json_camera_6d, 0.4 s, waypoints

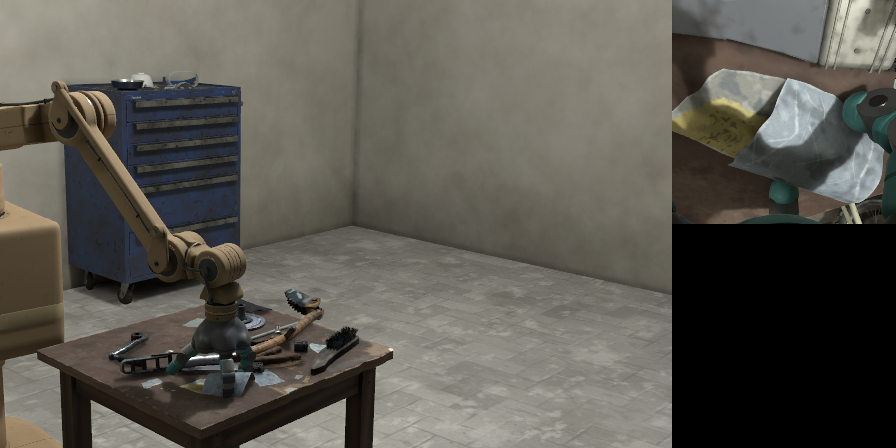R -212 286 1642, -2 98 22, 97 6 -21, 110, tips 0 -98 107, 43 25 120, -42 24 119. Camera 1262, 3 -98 -22
{"arm": {"position": [-0.212, 0.286, 1.642], "rotation": [0.223, -0.211, 0.952, 0.975, 0.065, -0.214], "gripper": 0.110, "thumb": [0.000, -0.098, 0.107], "index": [0.043, 0.025, 0.120], "middle": [-0.042, 0.024, 0.119]}}

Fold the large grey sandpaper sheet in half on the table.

{"arm": {"position": [-0.213, 0.289, 1.642], "rotation": [0.224, -0.210, 0.952, 0.974, 0.072, -0.213], "gripper": 0.090, "thumb": [0.000, -0.098, 0.107], "index": [0.038, 0.022, 0.120], "middle": [-0.034, 0.019, 0.118]}}
